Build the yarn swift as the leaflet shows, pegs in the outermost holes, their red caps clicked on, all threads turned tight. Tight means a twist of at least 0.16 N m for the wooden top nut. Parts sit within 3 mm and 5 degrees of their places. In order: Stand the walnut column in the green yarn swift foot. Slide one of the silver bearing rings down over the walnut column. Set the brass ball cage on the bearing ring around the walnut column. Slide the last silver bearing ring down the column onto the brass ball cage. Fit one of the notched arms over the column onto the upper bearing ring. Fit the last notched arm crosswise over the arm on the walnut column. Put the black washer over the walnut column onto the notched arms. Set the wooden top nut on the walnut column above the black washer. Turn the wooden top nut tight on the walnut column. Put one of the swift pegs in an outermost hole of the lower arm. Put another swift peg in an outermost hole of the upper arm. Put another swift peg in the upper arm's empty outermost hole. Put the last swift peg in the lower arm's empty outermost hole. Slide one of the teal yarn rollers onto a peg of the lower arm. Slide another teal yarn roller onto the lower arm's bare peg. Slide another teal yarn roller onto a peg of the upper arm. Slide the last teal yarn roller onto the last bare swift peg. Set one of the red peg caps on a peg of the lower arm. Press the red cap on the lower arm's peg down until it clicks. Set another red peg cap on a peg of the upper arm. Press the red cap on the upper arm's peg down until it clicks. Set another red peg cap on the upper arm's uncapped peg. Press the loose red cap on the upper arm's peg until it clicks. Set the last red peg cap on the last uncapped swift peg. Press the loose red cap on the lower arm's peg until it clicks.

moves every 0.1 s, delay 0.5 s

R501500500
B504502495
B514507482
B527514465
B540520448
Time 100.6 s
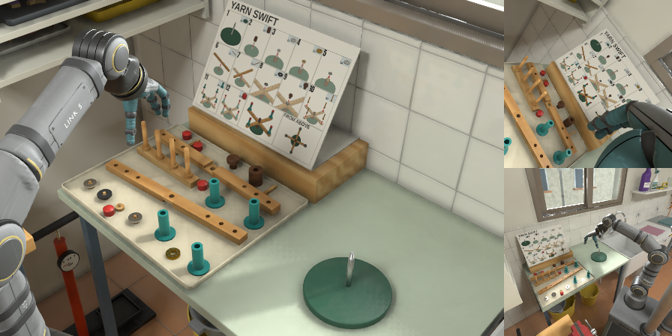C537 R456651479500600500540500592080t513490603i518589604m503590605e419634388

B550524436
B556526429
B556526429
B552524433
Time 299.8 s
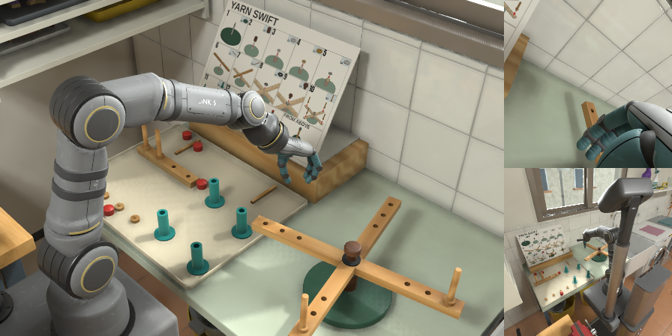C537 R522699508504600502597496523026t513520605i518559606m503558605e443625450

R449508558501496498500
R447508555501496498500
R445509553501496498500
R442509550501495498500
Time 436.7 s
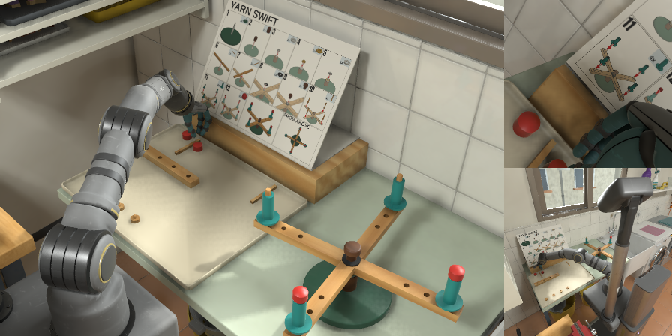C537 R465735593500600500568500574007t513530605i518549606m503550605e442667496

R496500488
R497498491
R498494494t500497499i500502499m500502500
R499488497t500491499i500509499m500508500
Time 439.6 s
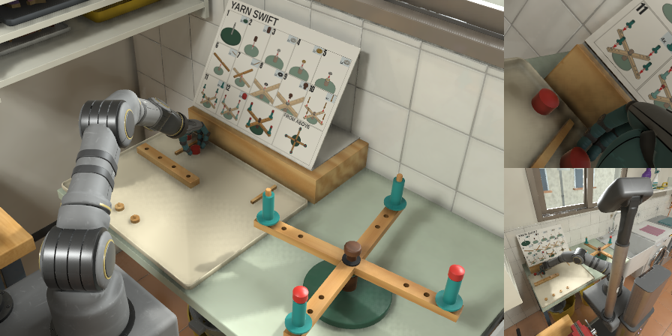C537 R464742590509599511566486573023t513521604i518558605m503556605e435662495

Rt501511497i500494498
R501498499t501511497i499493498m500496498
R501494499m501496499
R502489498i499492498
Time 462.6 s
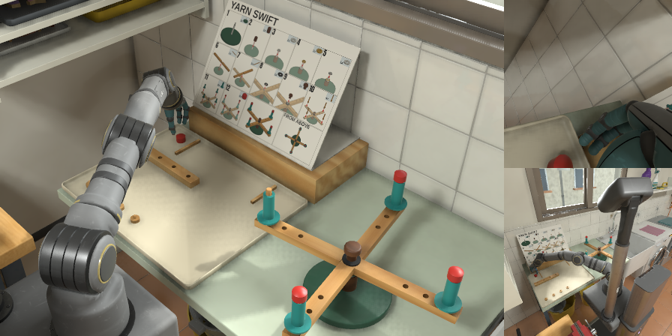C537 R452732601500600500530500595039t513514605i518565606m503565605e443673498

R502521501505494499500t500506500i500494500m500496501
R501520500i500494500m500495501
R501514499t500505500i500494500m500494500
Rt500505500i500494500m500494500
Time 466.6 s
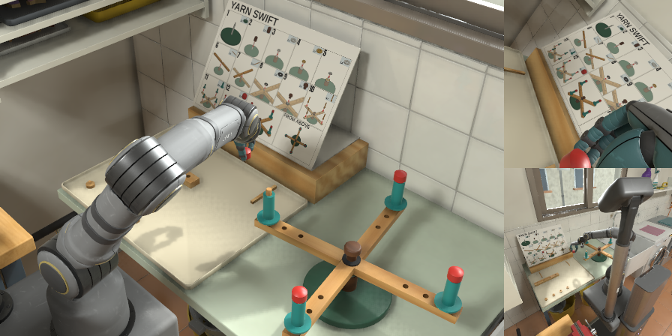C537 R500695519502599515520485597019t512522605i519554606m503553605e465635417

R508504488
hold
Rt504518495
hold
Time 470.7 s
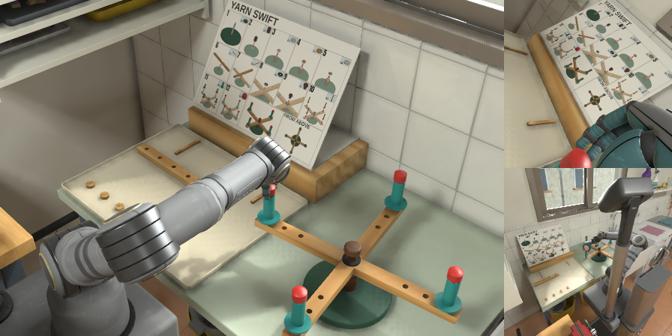C537 R510700497499599516522484596033t513515605i518562606m503561606e465644400

R500495502491500500500
R500493502487501499500
R500491503486501499500t500504500i500497500m500497500
R500488502t500510500i500492500m500491500
R500486501t500513500i500488500m500487500
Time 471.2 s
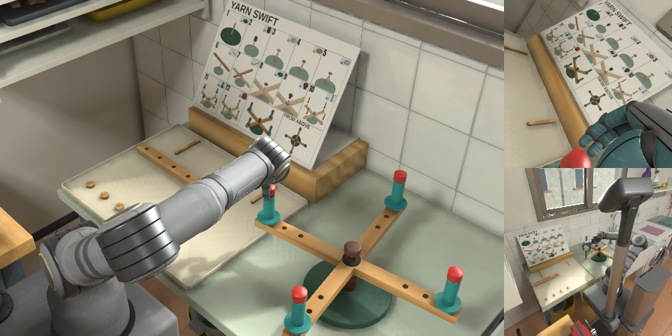C537 R510700497499599515522485596035t513516605i517563605m503563606e465643400

Rt500505499i500497500m500498500
R500495499499500500500t501517495i500489497m500494498
R500501500t500503500i500496500m500496500
R500504500t501512496i500491497m500493498
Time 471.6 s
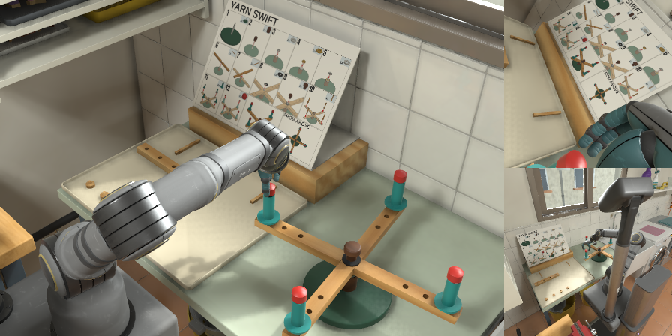C537 R510697497500600502523498597028t513519605i517560605m503560606e463638407

R499507501499500498500t502519490i499486494m501491496
R497509502498500497500t499500500i500499500m500499500
R495512504496500495500t501508497i500495498m500497499
R494514505495500494500t501500501i501498500m500501501
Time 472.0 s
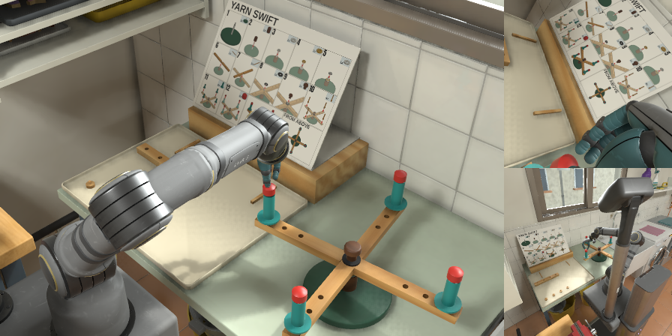C537 R510695497500600500523500597005t513533603i517549604m503552605e462637408

R495517505495500494500t500492503i501503502m500503502
R497519503496500494500m500505503
R498519502497500495500t500491503m500504502
R500519500497500496500t499492502m500501500
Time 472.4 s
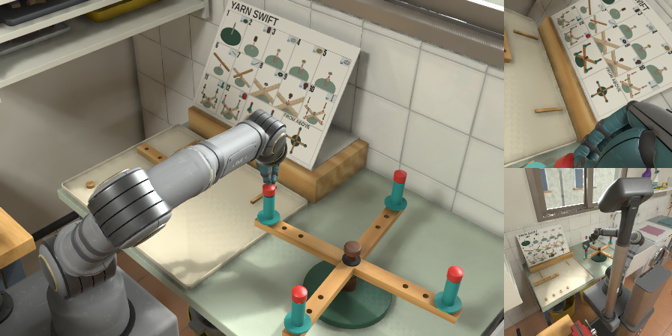C537 R509697497502600499523501597000t513537602i517546604m504547604e461636409

R502520499t498491503
R503521498t498488503
Rt497486504
R504515497t495483504
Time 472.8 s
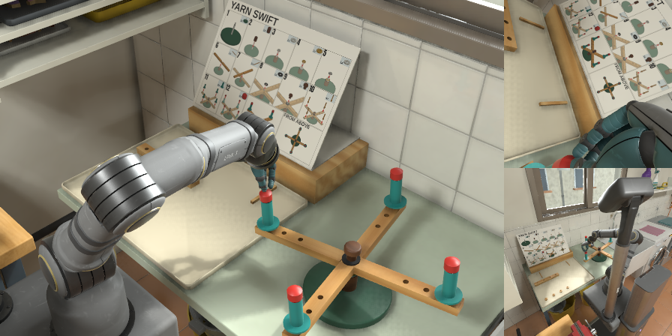C537 R507701499509599494523503597002t514535603i518549606m503550606e459633412

R504507497t494481505i499499499
R503500497500500502500t493479505
R504492496501500503500t492478505
R504488496503500505500t495483505i500499500
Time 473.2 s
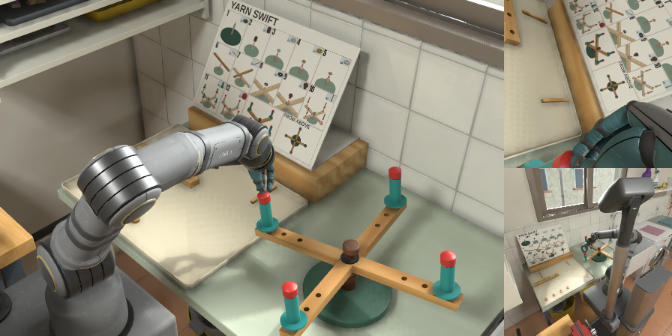C537 R507704499511599493523504597000t516538601i518550606m504550605e459632414

R505486495504500506500t500501500i500495498m500497499
R506484496505500507500t502498500i500504500m500503500
R506483496505499506500t502493499i500510500m500509500
R506484496504499506500t501484499i500517501m500516500
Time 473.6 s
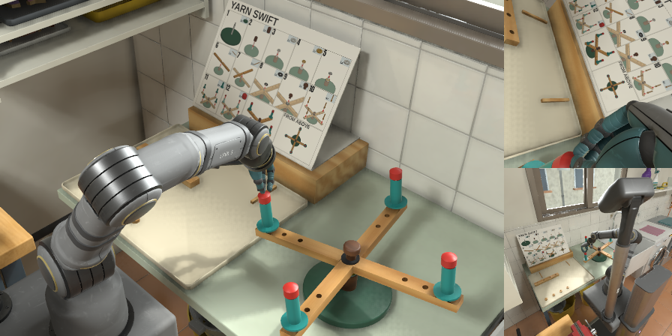C537 R507702499510599493523504597004t513533603i517549605m504550605e459632414

R505488497503500504500m500513500
R503493498
Rt500498500i500503500
hold
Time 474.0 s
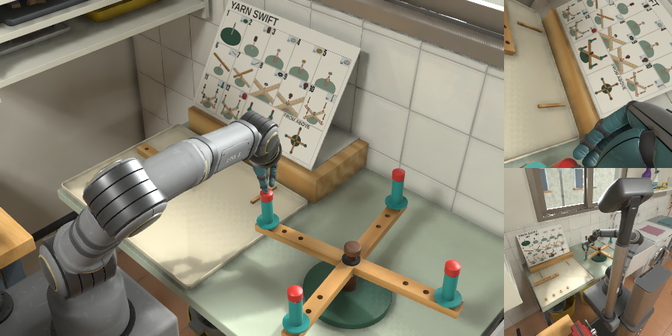C537 R508698498503600497523502597014t512525605i517551605m504552605e461635410

hold
hold
R500506499t500501500
R499511498
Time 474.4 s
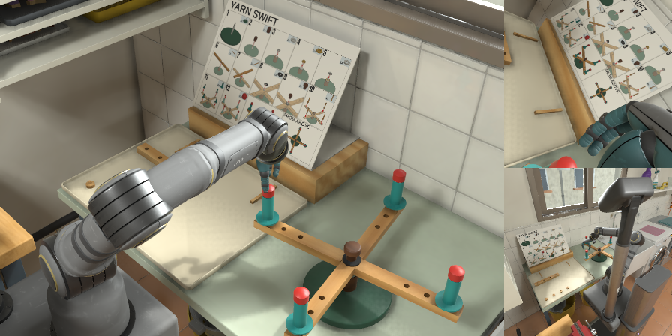C537 R509695497500600500523500597039t513513604i517564605m503565605e462636408

R499514498
R500514499
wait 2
R500502500
Rt500502500i500498500m500498500
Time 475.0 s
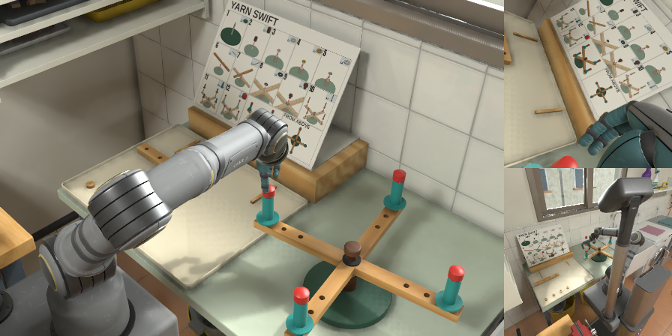C537 R509697497500600500523500597038t513514604i517564605m503565605e462637407

Rt500505500i500496500m500495500
Ri500496500
Rt500504500i500496500m500496500
Rt500503500i500496500m500496500
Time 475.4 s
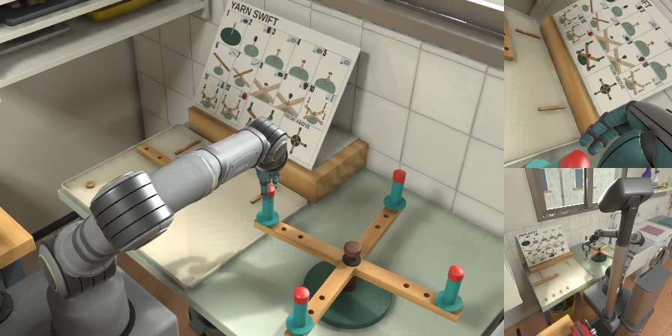C537 R509700496500600500523500597038t513514604i517564605m503565605e462637407

Rt500503500i500496500m500496500
Rt500503500i500496500m500496500
Rt500503500i500496500m500496500
Rt500504500i500496500m500496500
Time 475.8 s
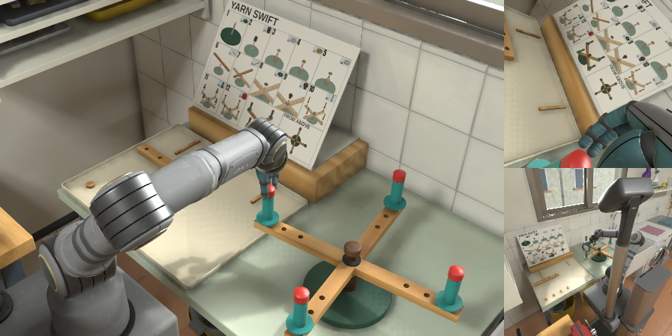C537 R509700496500600500523500597030t513518604i517561605m504561605e462637407

Rt500499500i500501500m500495500
Rt500503500i500499500m500500499
Rt500508498i500496499m500499499
Rt501512497i500493498m500499499
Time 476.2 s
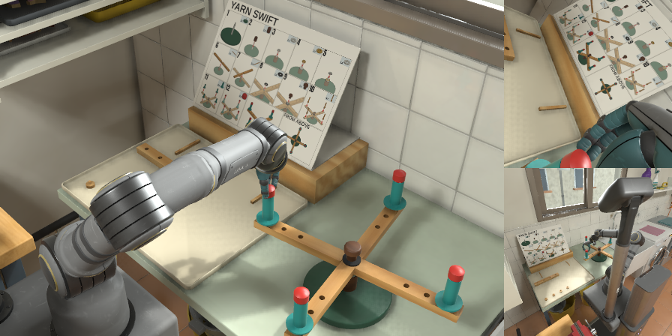C537 R509700496500600500523500597023t513521604i517556605m504556605e462637407

Rt500508498i500495499
Rt500508498i500494498m500496499
R502498500
R502497499
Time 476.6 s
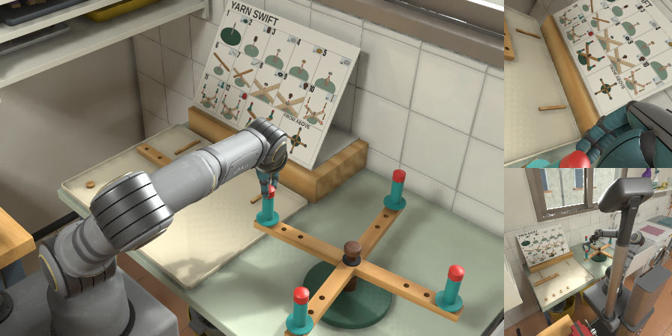C537 R509700496500600500523500597021t513521605i518555605m503555605e462637407

R503495499501500502500
R503495498502500503500
R503496499
hold
R501498500
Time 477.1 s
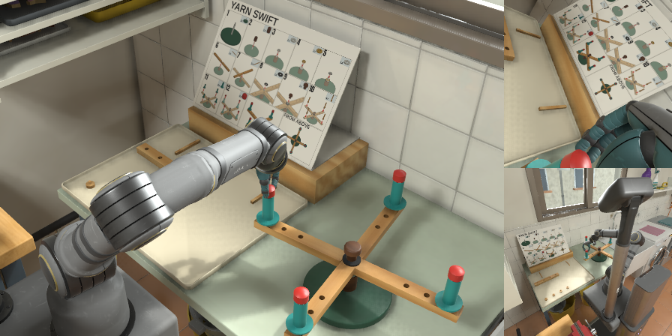C537 R509700496500600500523500597020t513522604i518555605m503554605e462637407

hold
hold
hold
R500502501499500499500
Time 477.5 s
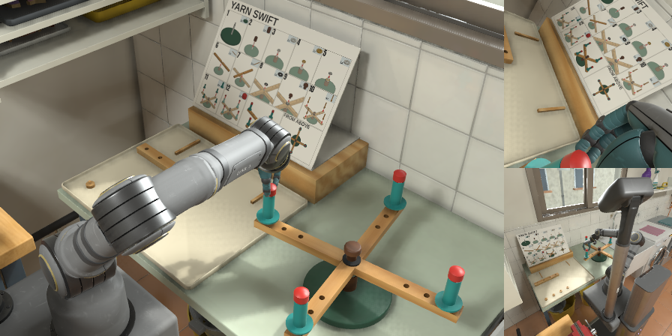C537 R510698496498600502523499597020t513522604i518554605m503554605e463638406

R499504502498500497500
R498505502
R497505502t501507498i500496499m500498499
R498504502t500502500i500499500m500499500
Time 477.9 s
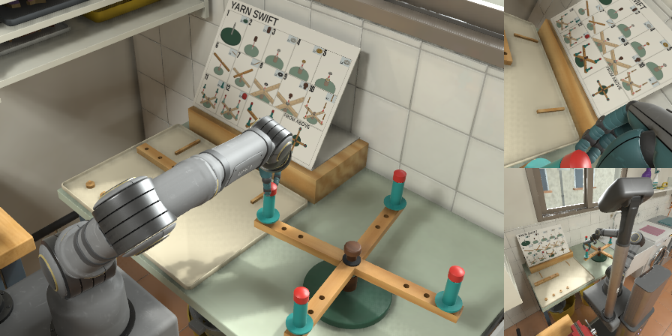C537 R510698496497600502523499597020t513522604i518554605m503554605e463638406

Rt500499500i500501500m500501500
Rt500499500i500501500
Rt500498500i500502500m500502500
Rt500498500i500503500m500503500
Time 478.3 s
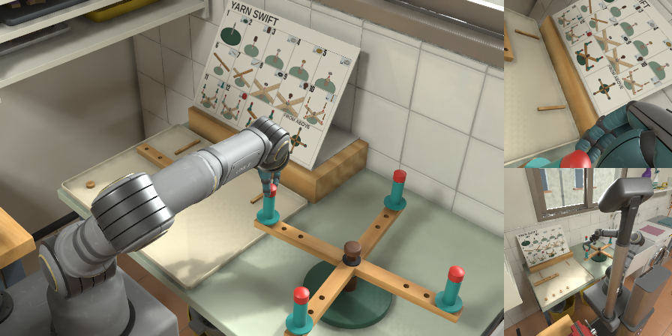C537 R509699496500600500523500597020t513522604i518554605m503554605e462637407

Rt500495500i500506500m500507500
Rt500496500
Ri500504500m500505500
hold
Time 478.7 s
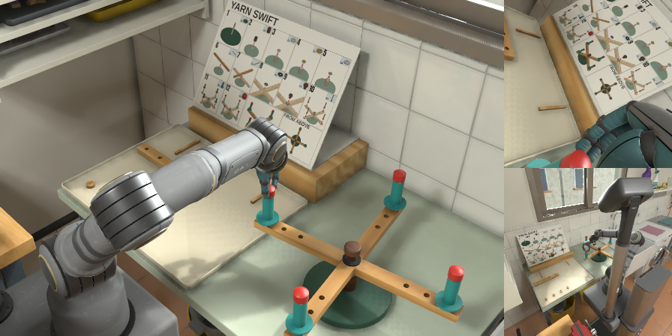C537 R509700497500600500523500597023t513520604i518556605m503556605e462637408

hold
hold
hold
R500496500
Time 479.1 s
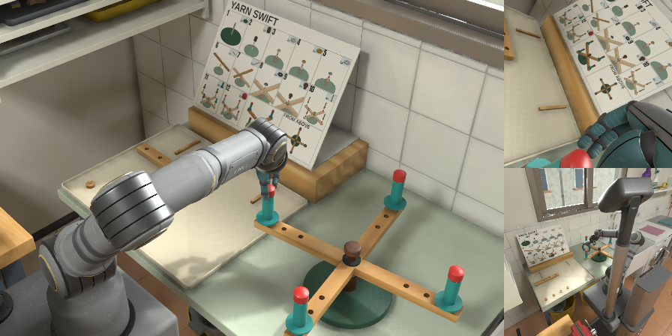C537 R509700497500600500523500597034t513516604i518562605m503563605e462637407

R500491500
R501484500
R500478501500499500500t500497500i500503500m500503500
R496470505500497500500t500493500i500508500m500508500
R490463510500494500500t500493500m500507500
R481455520500491500500
R473450528500488500500
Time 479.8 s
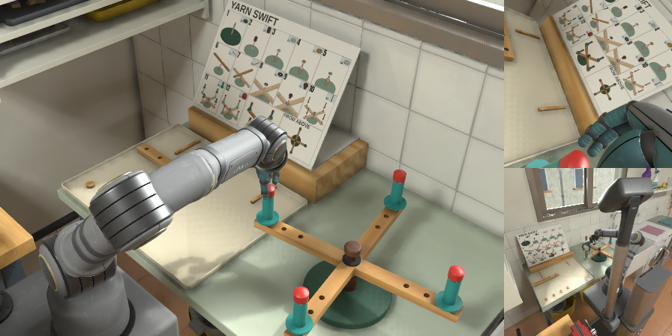C537 R509698496500600500523500597035t513515604i518562605m503563605e462637407

R467450534500486500500
R464456537500486500500
R467469533500487500500
R473482528500490501500
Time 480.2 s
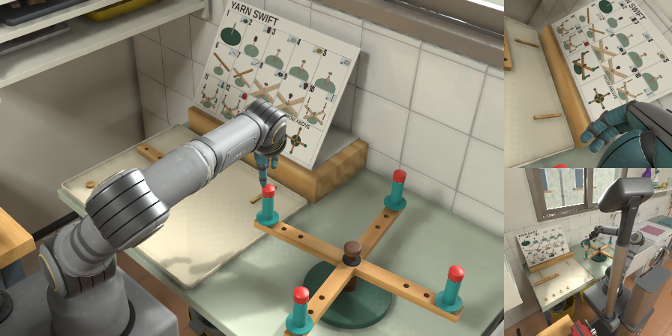C537 R507688499500600500518500598048t513509604i518570605m503570605e461636408

R483492518
hold
R497499504500499500500
hold
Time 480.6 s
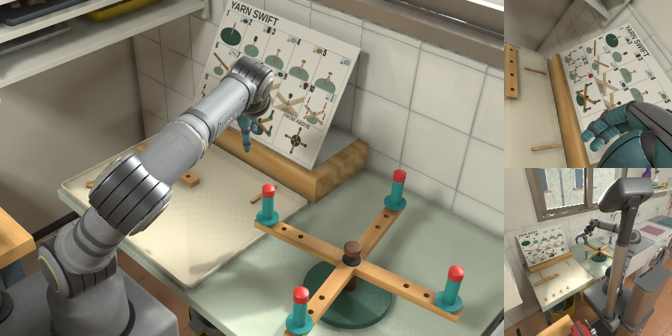C537 R496674509501600500504500600049t513508604i518570605m503570605e462634414

R500500500
hold
hold
hold
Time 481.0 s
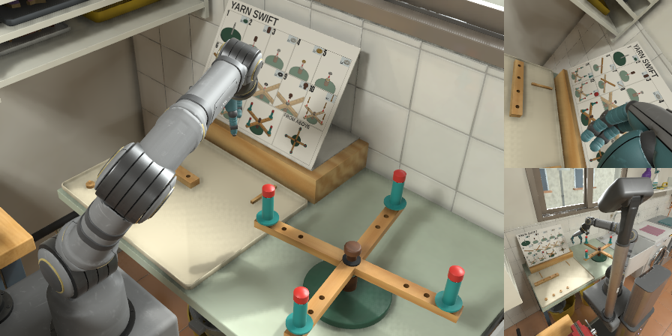C537 R492672514500600500499500600049t513508604i518570605m503570605e463633417

hold
hold
hold
hold
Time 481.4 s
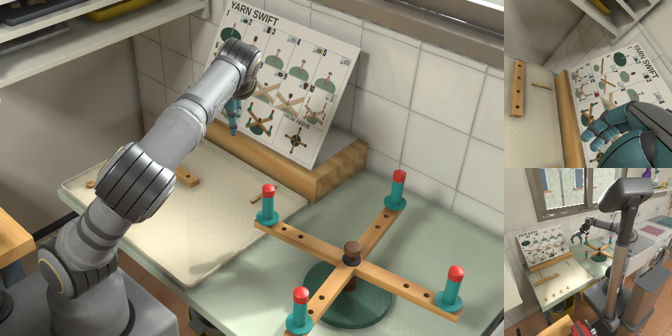C537 R492672514500600500499500600049t513508604i518570605m503570605e462633417

hold
hold
hold
hold
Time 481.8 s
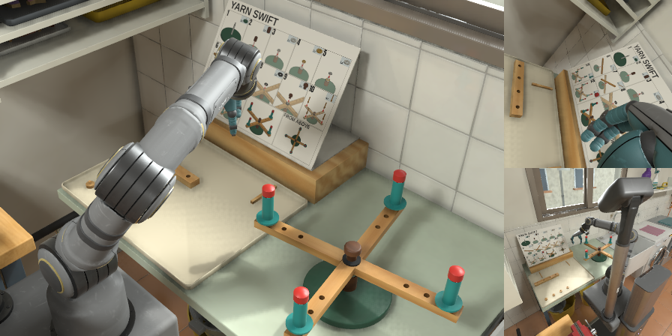C537 R492672514500600500499500600049t513508604i518570605m503570605e462633417

done
